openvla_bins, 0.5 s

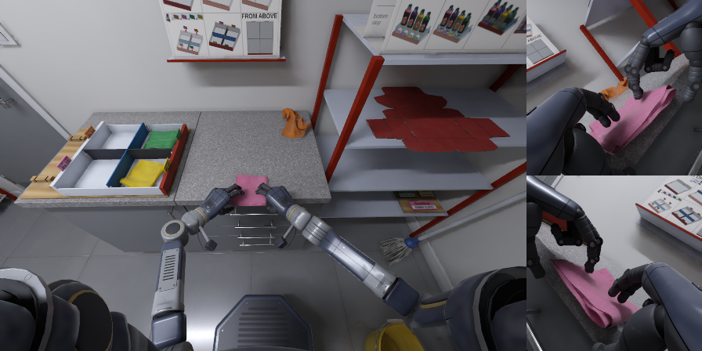R 5 91 731, -41 9 91, -50 -86 -14, 60, tips 15 10 125, 24 84 126, 6 84 125, -9 41 66, -21 39 60. L -104 94 730, 43 4 90, -47 86 18, 60, tips 15 -10 124, 24 -84 125, 6 -85 125, -10 -40 66, -21 -39 60. Base. Head 0 52. Camera 636, 0 -61 -79

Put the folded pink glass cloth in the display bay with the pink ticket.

124 121 134 128 128 128 131 128 133 128 128 123 128 128 123 128 128 128 128 128 128 128 130 120 133 128 128 128 136 128 124 128 128 133 128 128 132 128 127 128 128 128 128 128 128 128 128 128 128
